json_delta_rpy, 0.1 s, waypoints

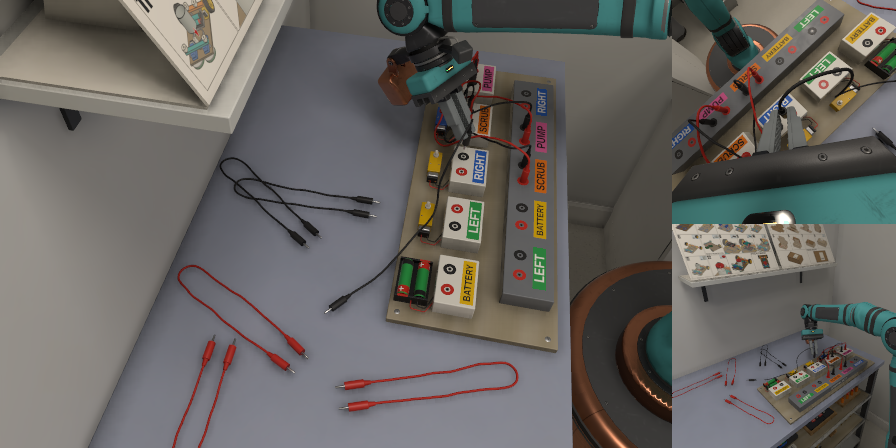R 570 -197 124, -44 45 -78, 71 71 1, 10. Camera 797 587 852, -1 -63 -78, -100 1 0

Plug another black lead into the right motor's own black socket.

{"arm": {"position": {"x": -5.8, "y": -23.0, "z": -37.0}, "rotation": {"roll": 0.6, "pitch": 0.9, "yaw": 0.4}, "grip": 0.05}}
